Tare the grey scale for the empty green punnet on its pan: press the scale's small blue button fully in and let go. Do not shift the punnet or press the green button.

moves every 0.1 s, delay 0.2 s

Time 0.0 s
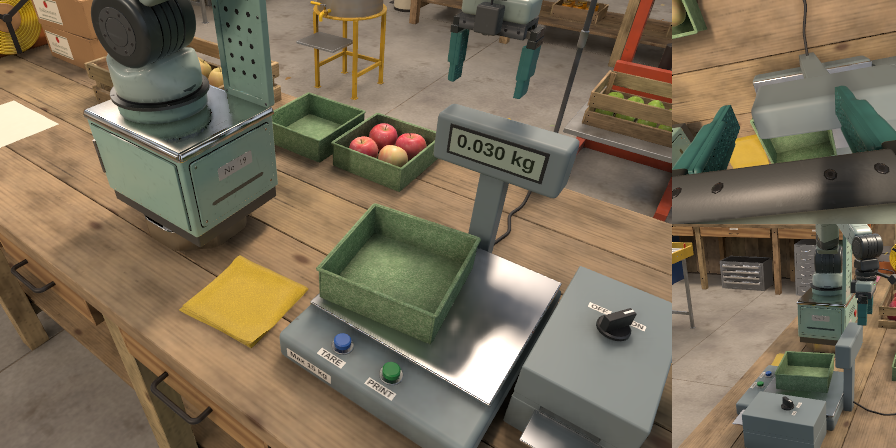C538 R554579434500600500579500439094e478492434

hold
Re500501495
Re499504488
Re499506484
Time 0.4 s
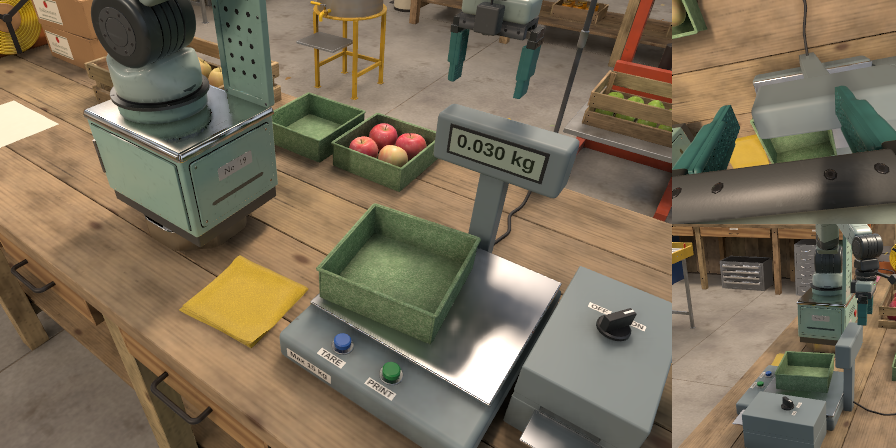C538 R554579434500600500579500439094e478492433

Re499507483
Re500508482
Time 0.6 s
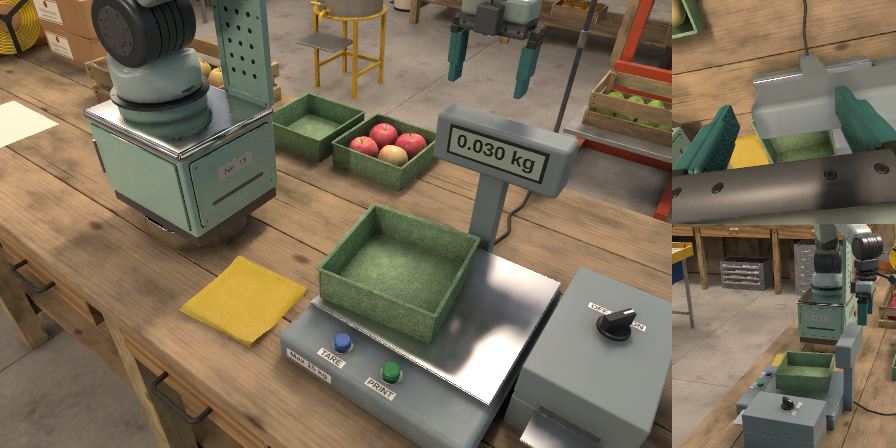C538 R554579434500600500579500439094e477493429

Re500509481
R496499497500501499500e494503485
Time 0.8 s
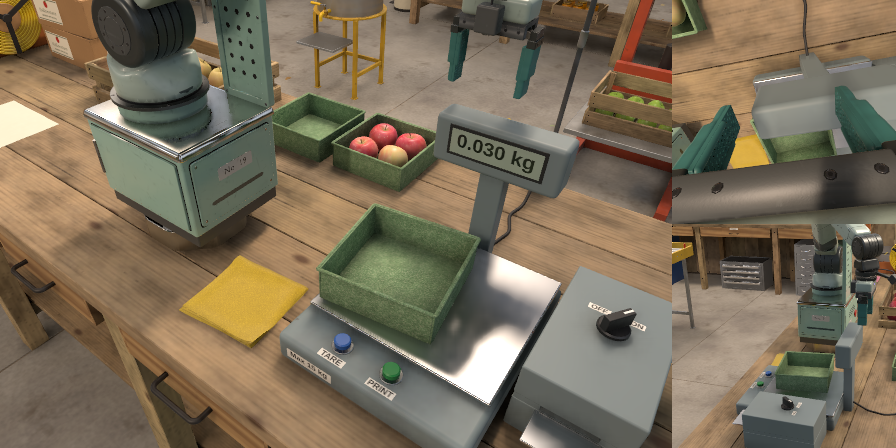C538 R554579434500600500579500439094e477495425

R488495490500504497500
R486494488500505496500
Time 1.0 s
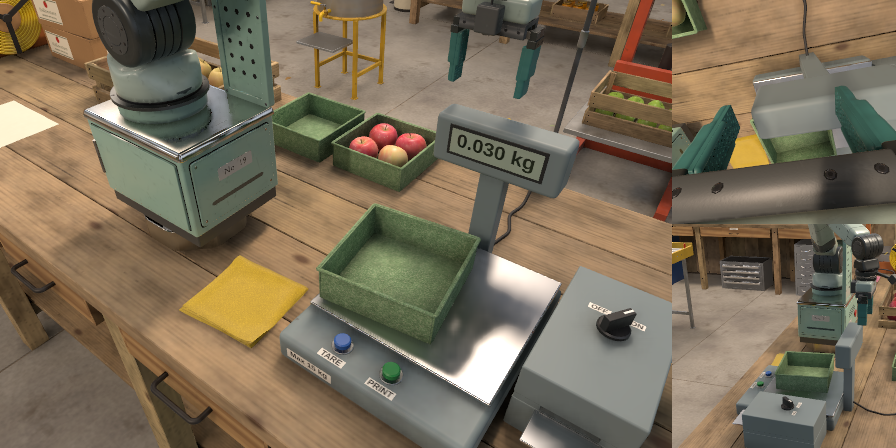C538 R554579434501600500579499439094e476496422

R492496494e487493496
R498499499500501499500e496502491
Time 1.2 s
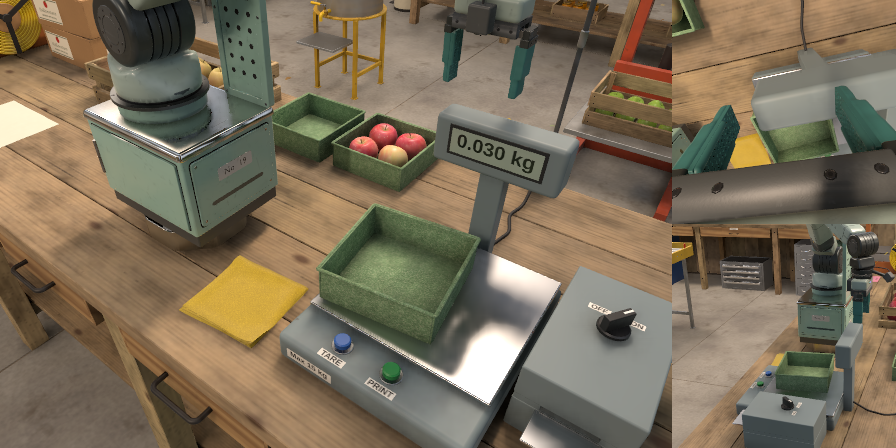C538 R550578431504600500576497435094e471493421

R496500497500502499497e495502489
R482496484500506495500e475488492
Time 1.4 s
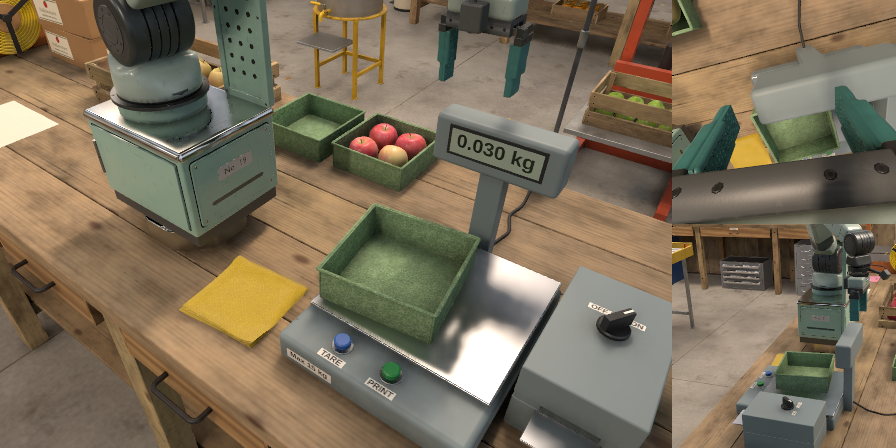C538 R550577431505600500576496435094e470493420

R469493472500510491484e455475498
R462494467500513490500e448473501
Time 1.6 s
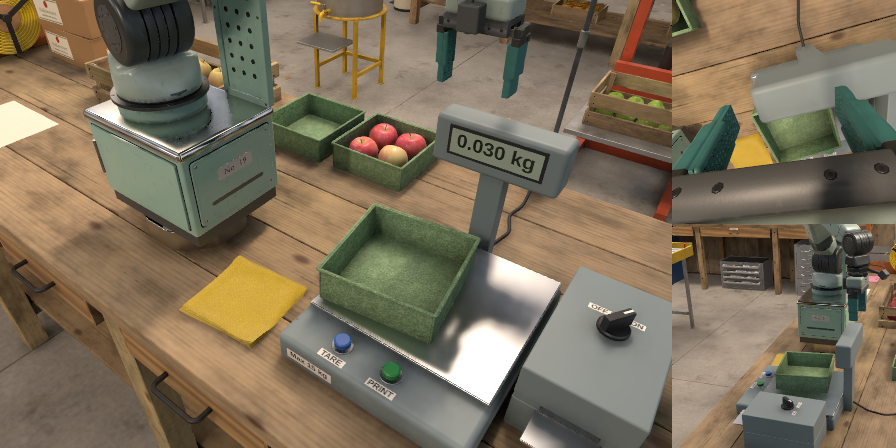C538 R546577428508600499573494432091e466491418

R462497468501513490487e450479502
R463500466502513489500e452482506
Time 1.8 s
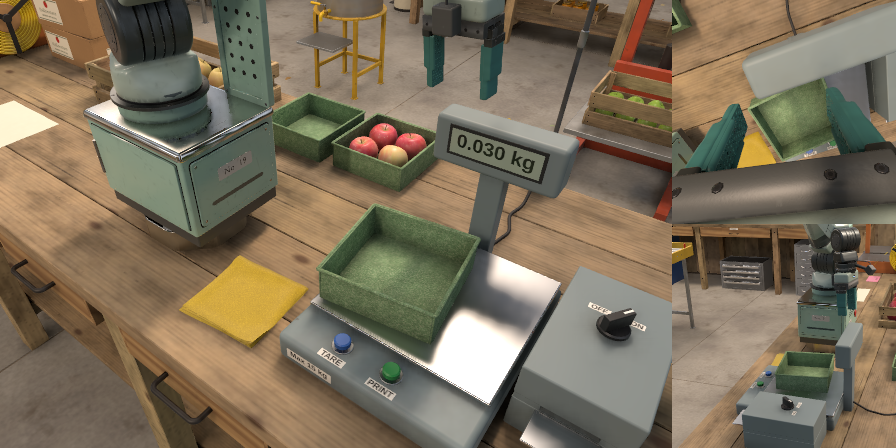C538 R538575421516599498565488425078e454485418

R463503467502512489487e457485509
R463505467502512490500
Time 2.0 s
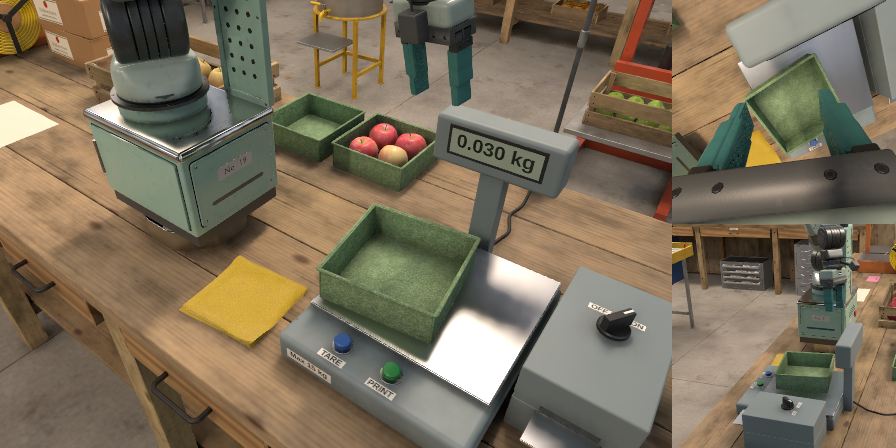C538 R532575415522598497559485420065e448483419

R464507466503512490487
R464510466503512489500
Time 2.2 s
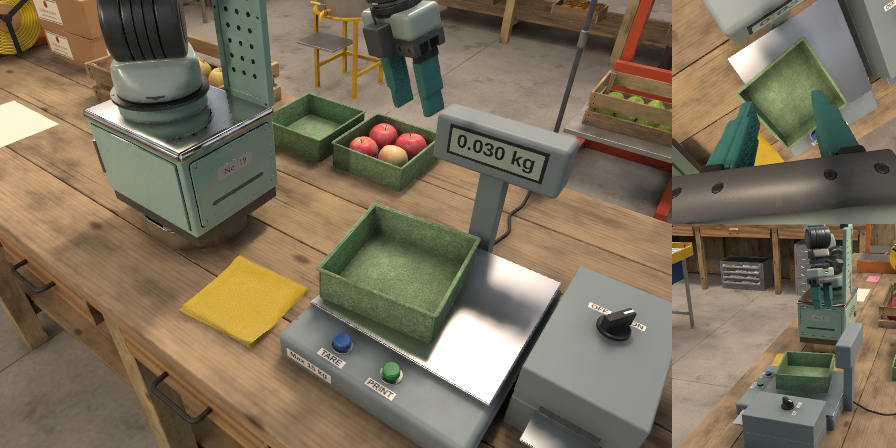C538 R521576406531595496547481414052e435478422

R465513467504512489487
R465516467505512490500e463509480
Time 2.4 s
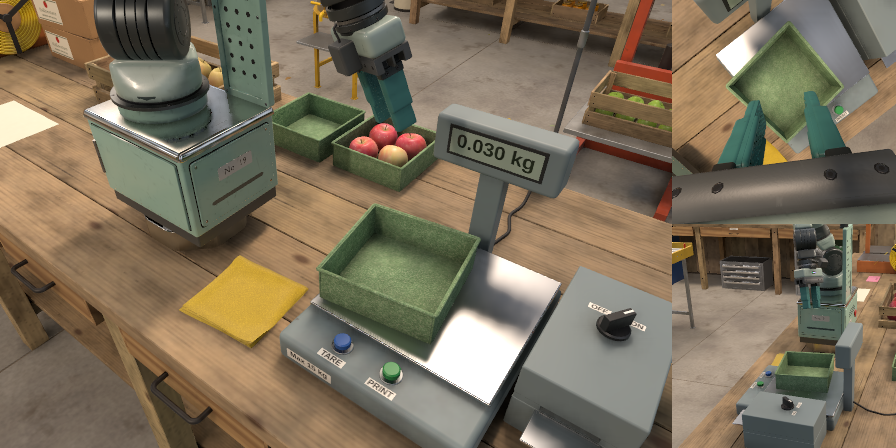C538 R513578399539592495537479410039e427477422

R467519468505511490487
R468523469505511489500
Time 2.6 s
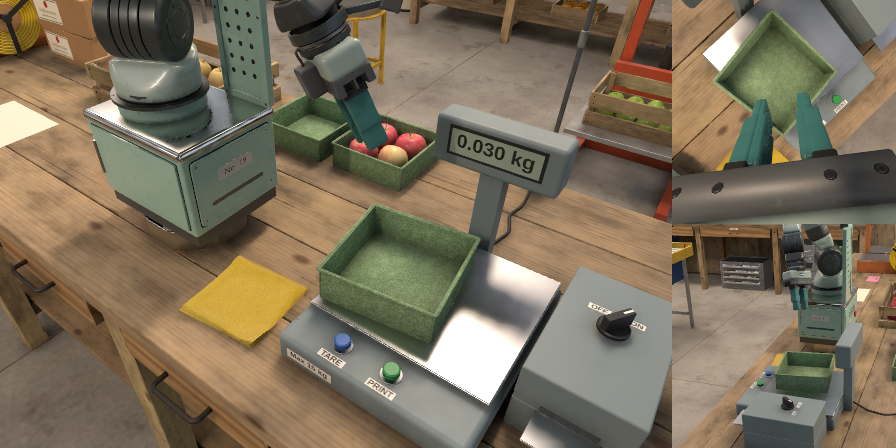C538 R506582392546589494527480406026e419479418

R470526471505511489487
R472530472506511489500
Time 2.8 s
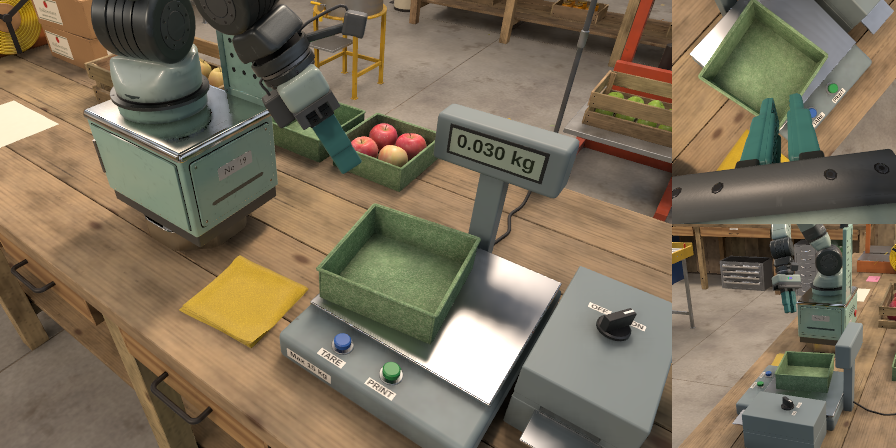C538 R500585387551586494520481404013e415481415

R476534474506510489500
R481539478506510489500
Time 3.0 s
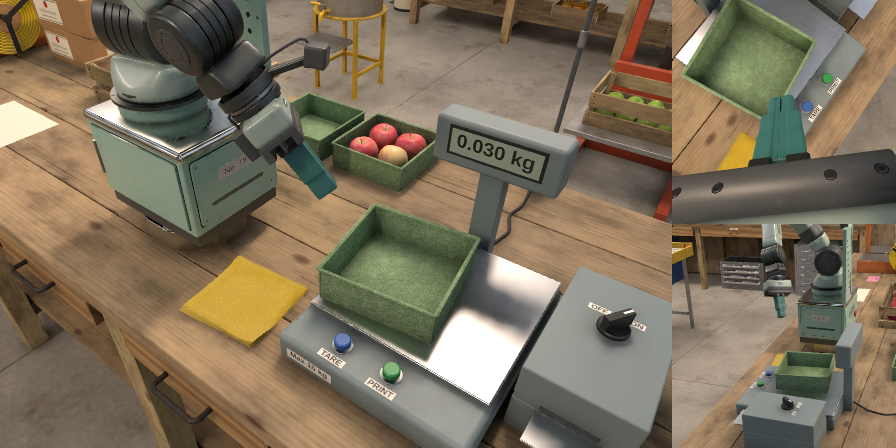C538 R492593379560580492508485401000e402490405

R485541482507509489500
R490538487506508491500
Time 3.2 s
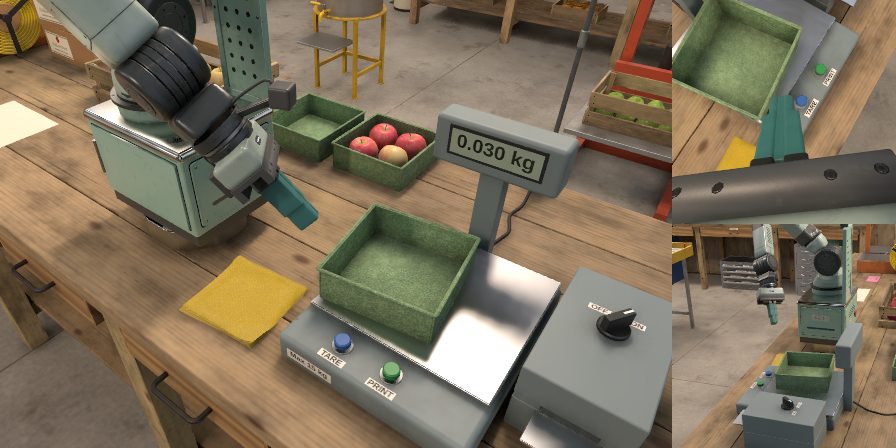C538 R487602374566575491499489401000e393501396

R494534491505507493500
R498527495504505494500
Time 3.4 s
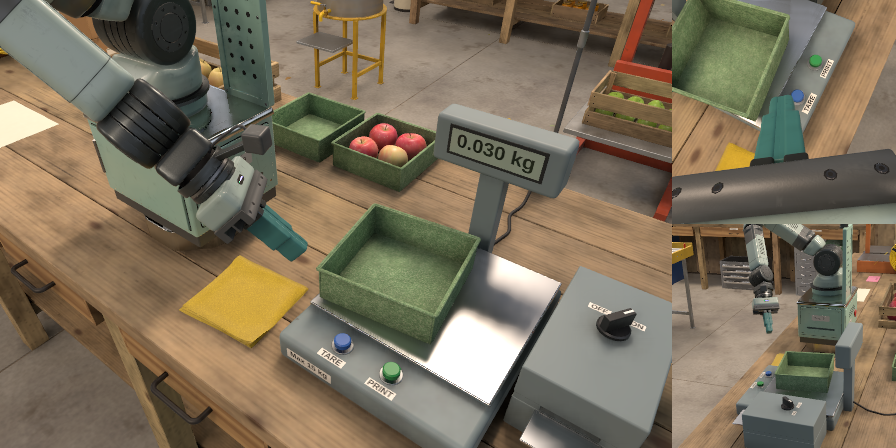C538 R485611371571570491492495400000e387512390

R500518498503503496500
R500509499502502498500
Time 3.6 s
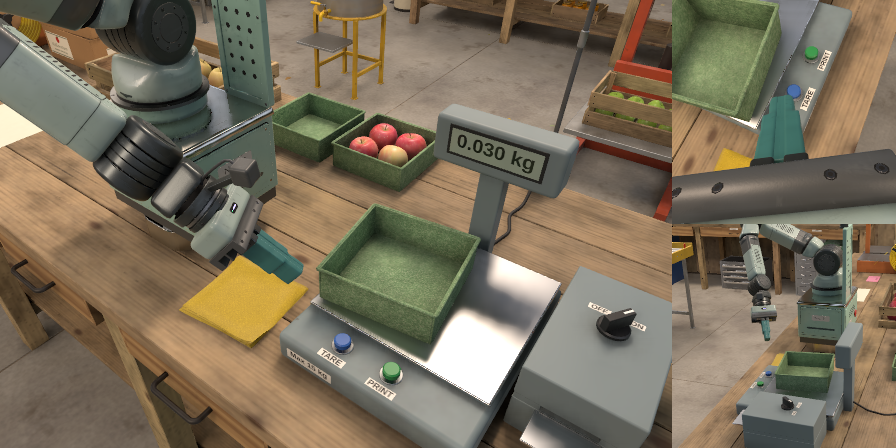C538 R485617370574567490488498401000e383521386

hold
hold
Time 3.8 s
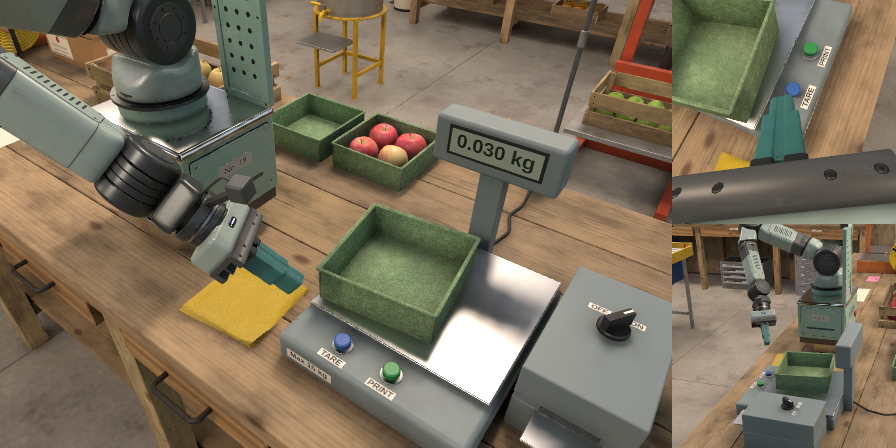C538 R485619369575566490487500401000e382525385

hold
R500500500
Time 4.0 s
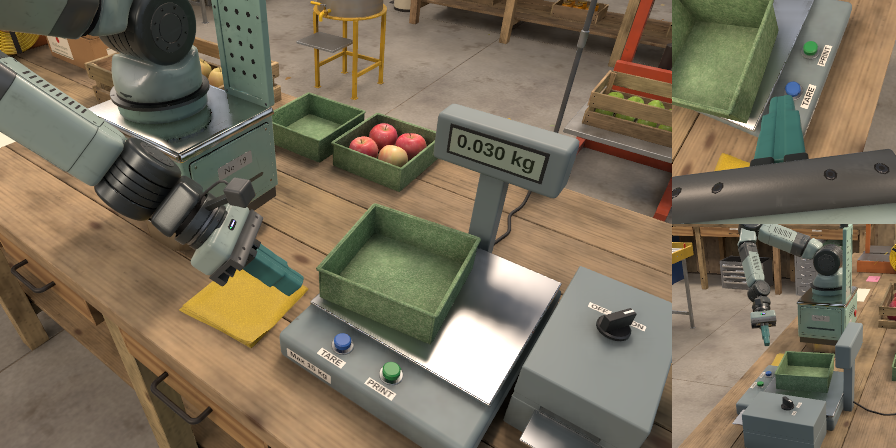C538 R484619369575566490486500401000e382525385

R502502500
R508507498
R516513496
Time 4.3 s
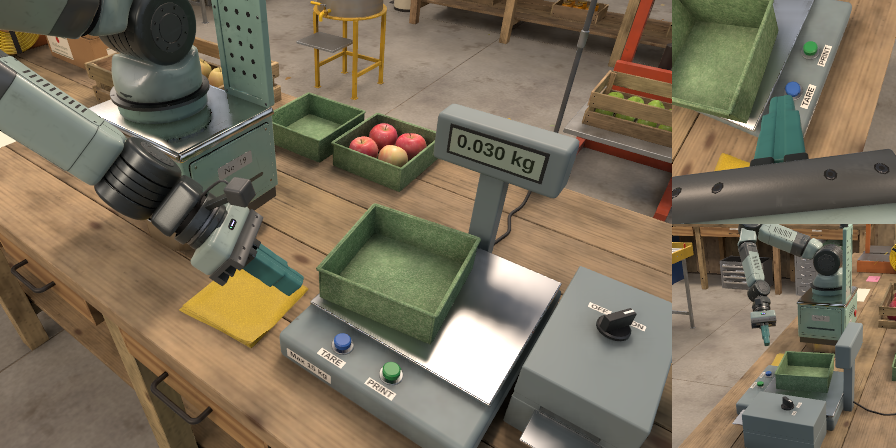C538 R485619369575566490486500401000e382525385

R523519494
R527522493e532515481
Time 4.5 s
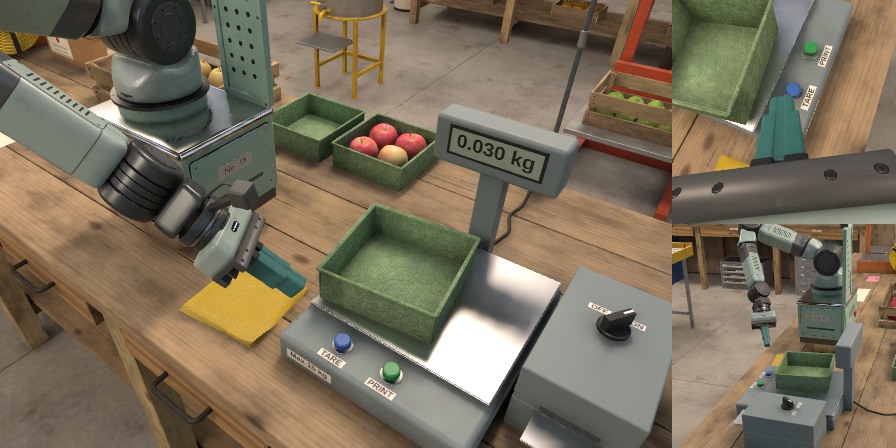C538 R487621369575566490487500401000e386527382

R527522494e533515483
R522520495
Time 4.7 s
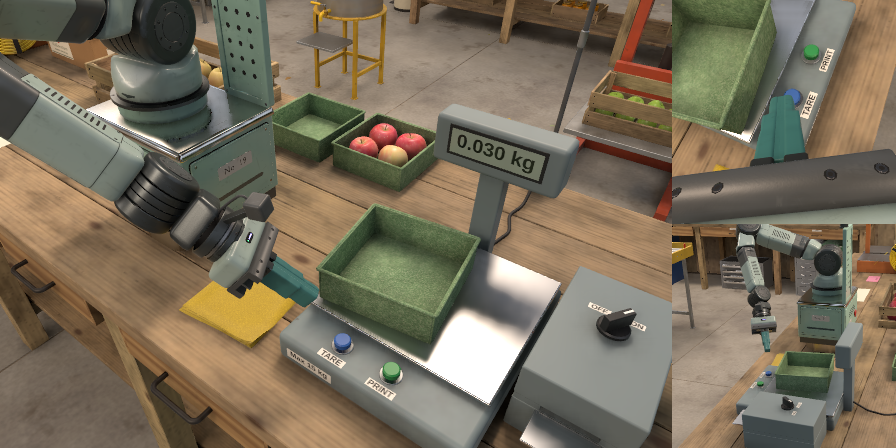C538 R493626367575566490487500401000e393531377

R515518496
R509516498
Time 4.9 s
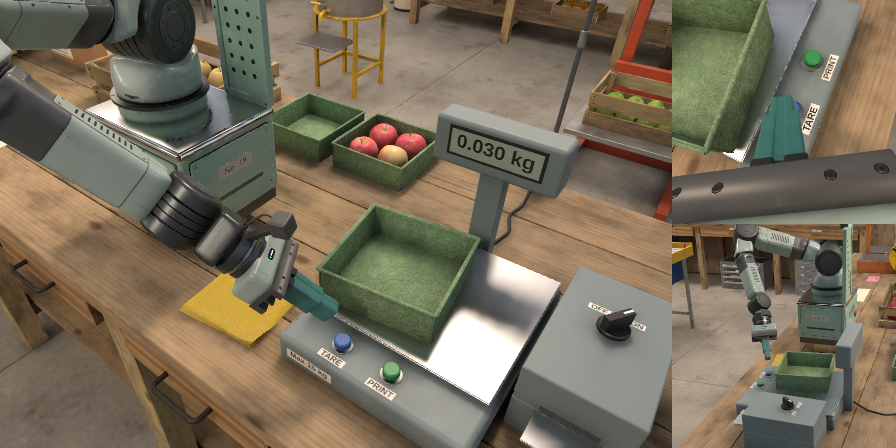C538 R498631366575566490487500401000e399535374

R505514499
R501512499
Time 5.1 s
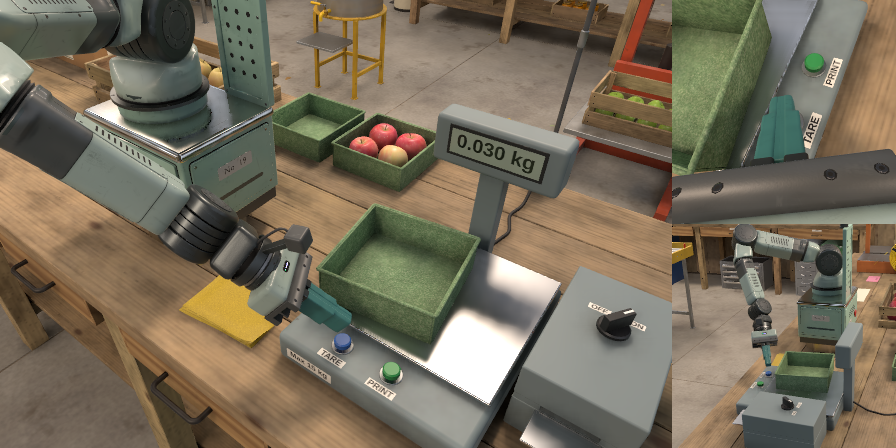C538 R501635365575566490487500401000e401538372

R500508500
R500506500
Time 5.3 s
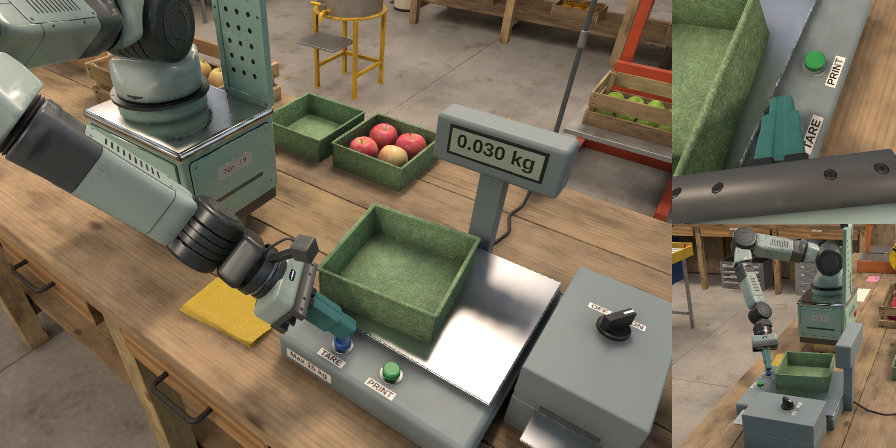C538 R502638365575566490486500401000e402540372

R500506500
R500506500
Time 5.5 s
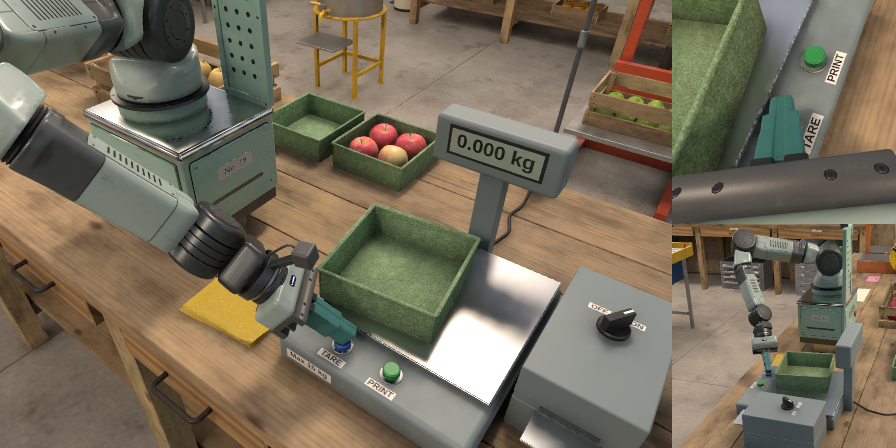C538 R502639365575565490486500401000e402541371

hold
hold
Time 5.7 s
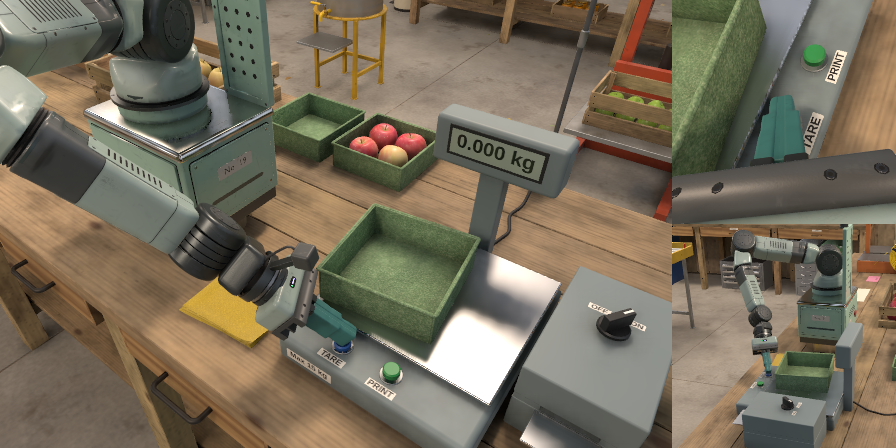C538 R502639365575565490487500401000e401542371

R499496500
R497485501
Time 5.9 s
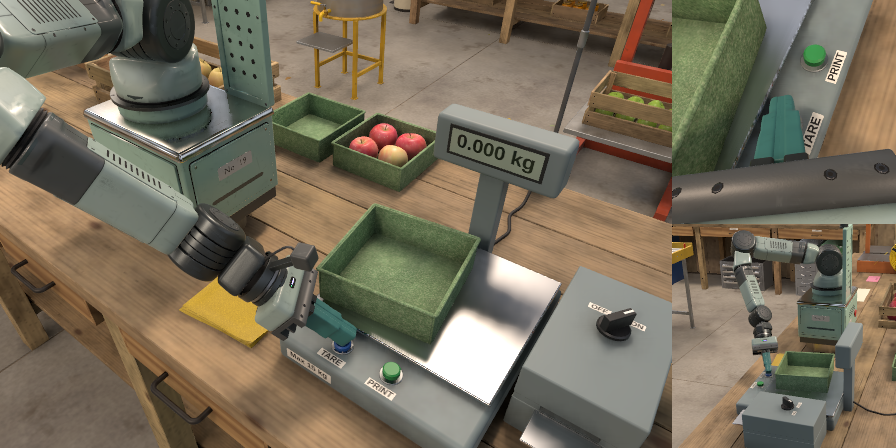C538 R502639365575565490487500401000e401542371

R490470501
R483458502500500500540
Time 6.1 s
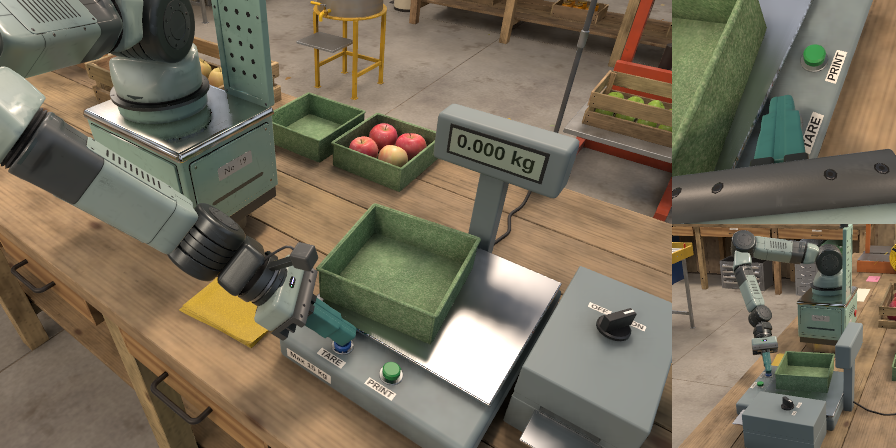C538 R502637365575565490486500401000e401539372

R477453503500500500540
R475455503500499500540
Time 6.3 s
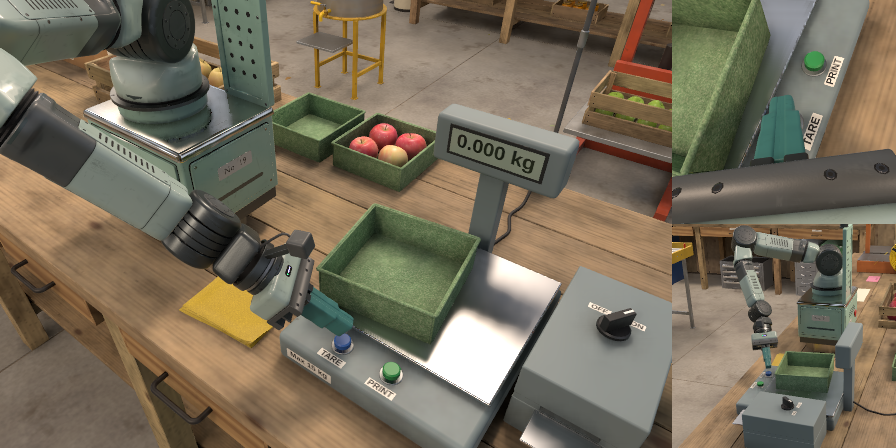C538 R499630365575565490486500401000e396531376

R476459503500499500540
R479465502500500500540
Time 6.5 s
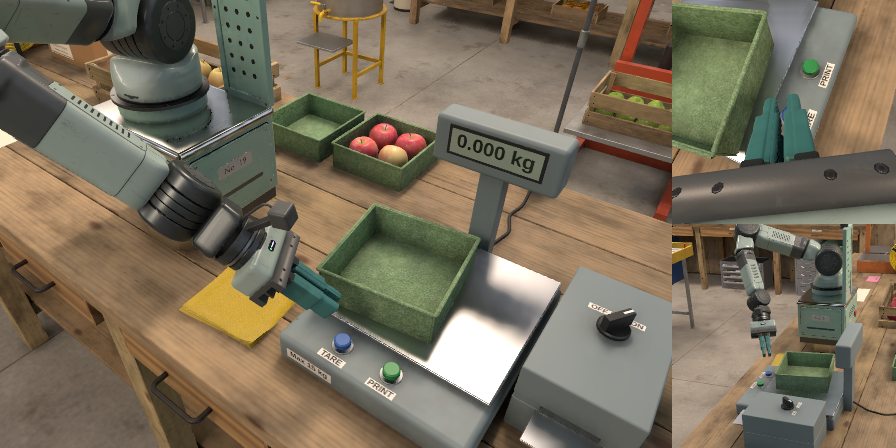C538 R493619366575566490486500401023e389523382

R485473502500500500540
R490482501500500500535
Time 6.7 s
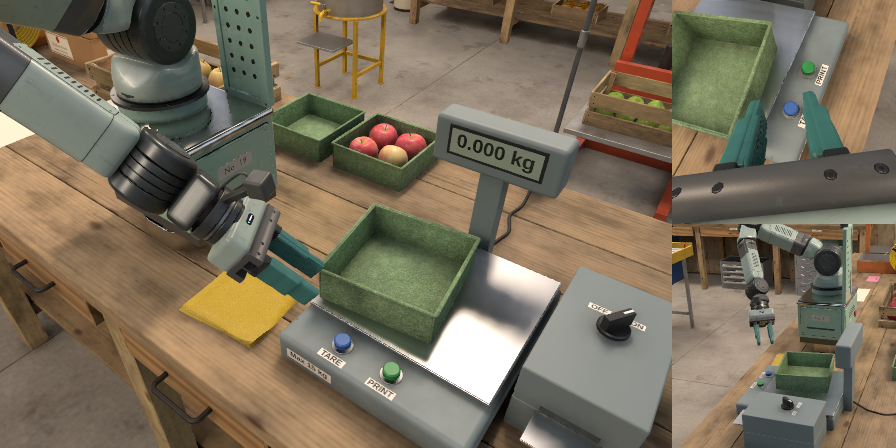C538 R488611367575566490487500401052e383517388

R495491501
hold
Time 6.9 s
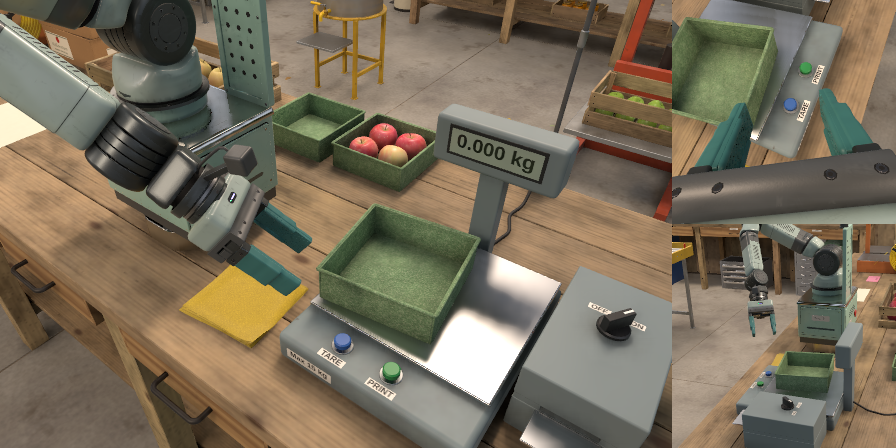C538 R485606367575566490487500401081e381515392

hold
hold
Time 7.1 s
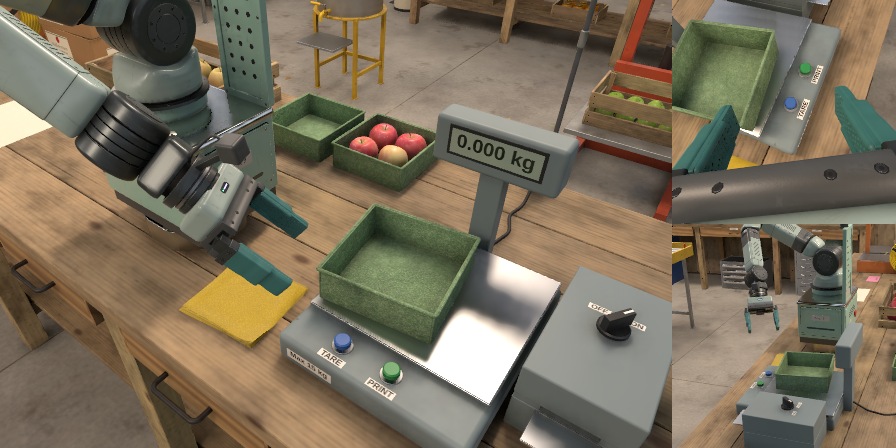C538 R484604367575566490486500401094e380514393

hold
hold
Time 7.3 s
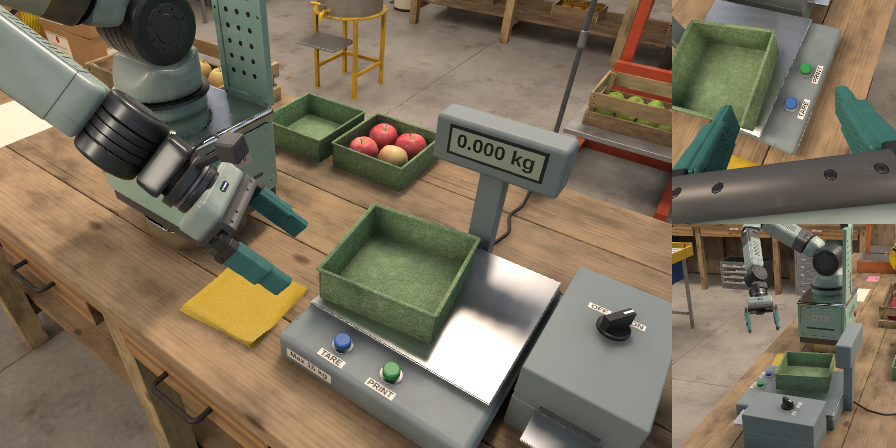C538 R484604367575566490486500401094e380514393

hold
hold
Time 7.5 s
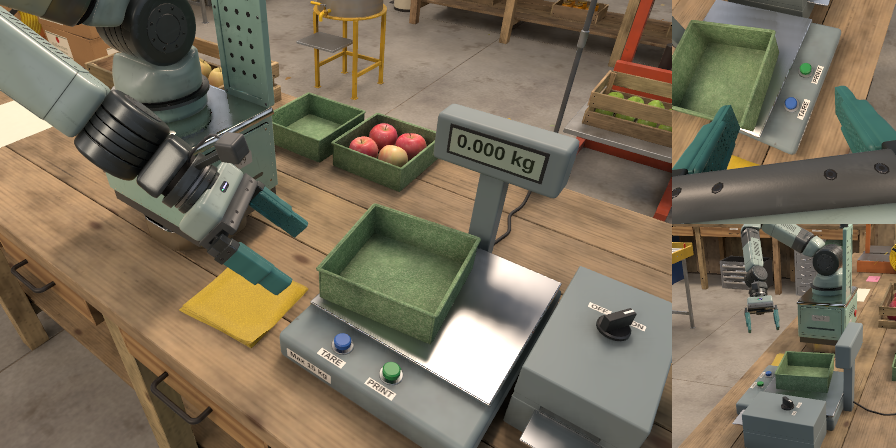C538 R485604367575566490486500401094e380514393

hold
hold
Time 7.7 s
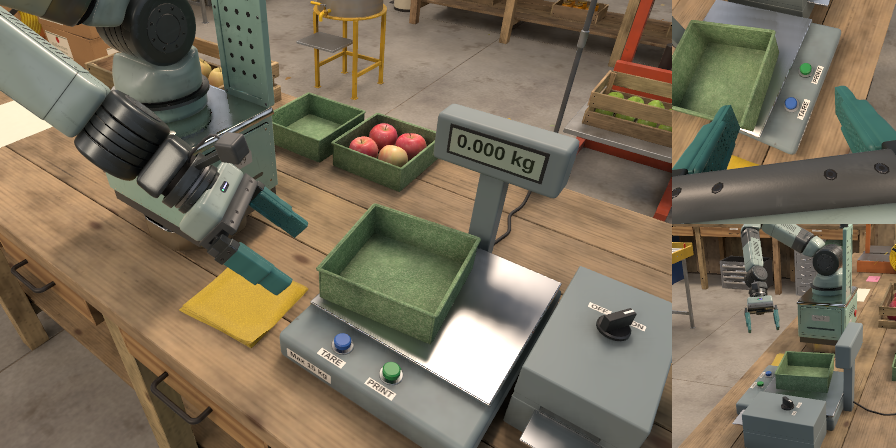C538 R485604367575566490486500401094e380514392

hold
hold
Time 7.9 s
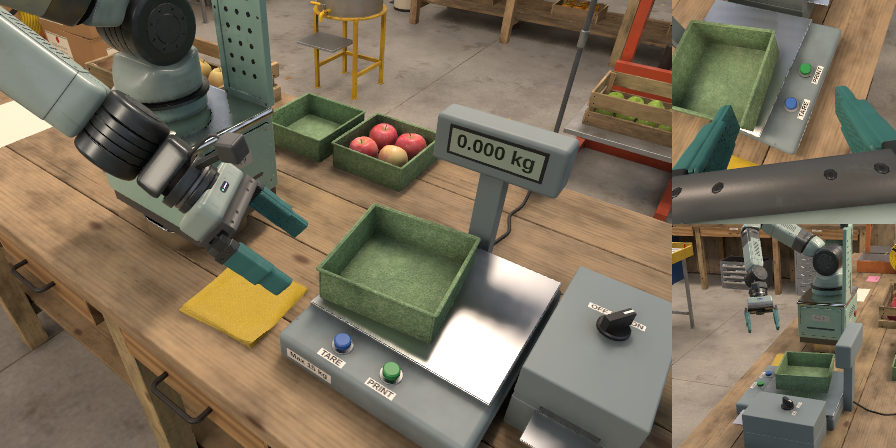C538 R485604367575566490486500401094e380515392

done
